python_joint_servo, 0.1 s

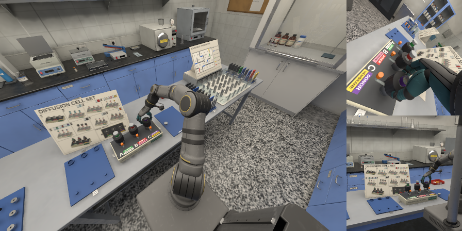R joints 52 41 45 88 10 63 -98, 496 -50 129, 1 -1 -100, 19 98 -1, 47, tips 13 6 104, 19 66 105, 3 65 105. Torso joints 575. Base. Camera 2 108 697, 54 -42 -73, -61 -79 0
arm.servo_j([0.913, 0.721, 0.789, 1.533, 0.169, 1.098, -1.716])
arm.gripper.move(0.047)
arm.move_thumb(0.013, 0.006, 0.104)
arm.move_index(0.019, 0.066, 0.105)
arm.move_middle(0.003, 0.065, 0.105)
torso.move(0.575)
base.move(0.000, 0.000, 0.000)

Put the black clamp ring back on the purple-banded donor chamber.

arm.servo_j([0.998, 0.486, 0.776, 1.857, 0.400, 0.649, -1.390])
arm.gripper.move(0.032)
arm.move_thumb(0.015, 0.028, 0.102)
arm.move_index(0.018, 0.053, 0.103)
arm.move_middle(0.003, 0.059, 0.104)
